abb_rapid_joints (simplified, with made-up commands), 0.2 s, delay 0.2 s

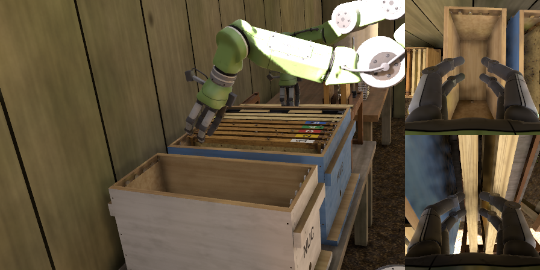R joints 26 27 37 15 29 -95 93, 561 -434 776, 0 0 -100, -1 -100 0, 26, tips 18 -21 147, 18 21 147, -18 21 147, -18 -21 147. L joints 14 -25 74 61 37 -98 106, 576 290 936, 50 0 -87, 0 -100 0, 30, tips 18 23 147, 18 -23 146, -18 -23 147, -18 23 146. Torso joints 729. Base. Camera 72 1151 1276, 47 -82 -33, -88 -46 -13
T_ROB_R: MoveAbsJ [26.2,26.6,37.1,15.4,28.5,-94.7,92.6], v10, fine, tool0;
T_ROB_R: g_MoveTo 25.6;
T_ROB_R: Set_thumb [18.4,-20.9,147.0];
T_ROB_R: Set_index [18.4,20.6,146.9];
T_ROB_R: Set_middle [-18.4,20.6,146.7];
T_ROB_R: Set_ring [-18.4,-20.6,147.0];
T_ROB_L: MoveAbsJ [14.3,-24.8,74.4,61.1,37.0,-97.6,106.3], v10, fine, tool0;
T_ROB_L: g_MoveTo 29.8;
T_ROB_L: Set_thumb [18.4,23.2,147.0];
T_ROB_L: Set_index [18.4,-22.6,146.0];
T_ROB_L: Set_middle [-18.4,-22.9,146.6];
T_ROB_L: Set_ring [-18.4,22.7,146.4];
Set_torso [728.9];
Set_base [0.0,0.0,0.0];

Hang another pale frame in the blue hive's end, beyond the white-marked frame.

T_ROB_R: MoveAbsJ [26.2,26.8,36.3,15.5,28.1,-93.9,92.2], v20, fine, tool0;
T_ROB_R: g_MoveTo 25.0;
T_ROB_R: Set_thumb [18.4,-20.3,146.0];
T_ROB_R: Set_index [18.4,20.5,146.9];
T_ROB_R: Set_middle [-18.4,20.1,146.4];
T_ROB_R: Set_ring [-18.4,-20.1,146.1];
T_ROB_L: g_MoveTo 29.9;
T_ROB_L: Set_index [18.4,-22.4,145.9];
T_ROB_L: Set_middle [-18.4,-23.0,146.6];
T_ROB_L: Set_ring [-18.4,22.0,146.4];
Set_base [0.1,0.1,0.0];
